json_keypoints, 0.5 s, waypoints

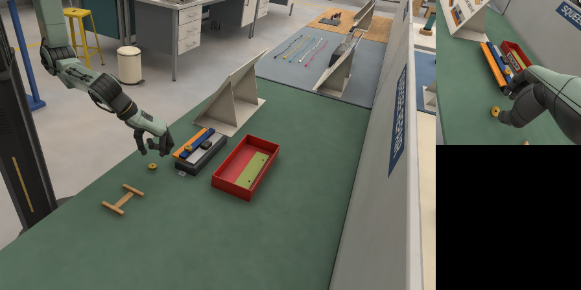R 318 -352 81, 0 -1 -100, 96 -27 1, 39, tips 20 27 149, 31 85 150, 9 85 150, -13 48 79. Base. Camera 118 -1179 712, 38 72 -57, 91 -41 10
{"arm": {"points": [317.8, -351.4, 201.4, 290.0, -344.3, 81.2, 346.7, -359.9, 81.5], "thumb": [19.7, 27.2, 148.9], "index": [31.2, 85.3, 150.0], "middle": [8.5, 85.0, 149.9], "ring": [-13.2, 48.1, 79.4]}, "base": [0.0, 0.0, 0.000]}

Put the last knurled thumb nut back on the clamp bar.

{"arm": {"points": [315.4, -351.8, 151.1, 287.5, -361.4, 31.1, 343.0, -342.8, 31.0], "thumb": [20.1, 28.0, 148.9], "index": [30.2, 84.3, 150.0], "middle": [8.5, 84.0, 149.9], "ring": [-13.3, 48.1, 79.5]}, "base": [0.1, 0.1, 0.000]}
